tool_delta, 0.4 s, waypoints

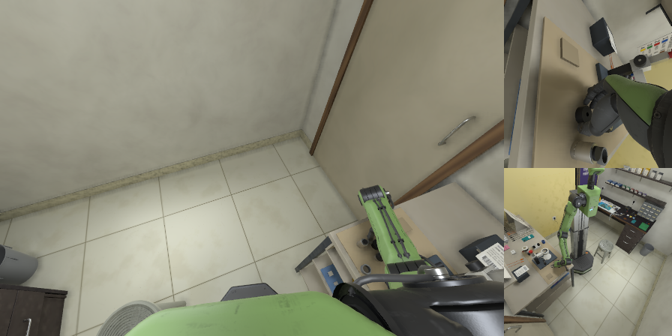R 469 774 204, -13 91 -40, 95 0 -31, 39, tips 15 20 124, 24 74 126, 6 74 125, -10 40 66. Base. Camera 801, 0 82 58, 100 0 0

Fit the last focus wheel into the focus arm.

R500499500500500500487t500506500i500490499m500492500r500500500 B500500500
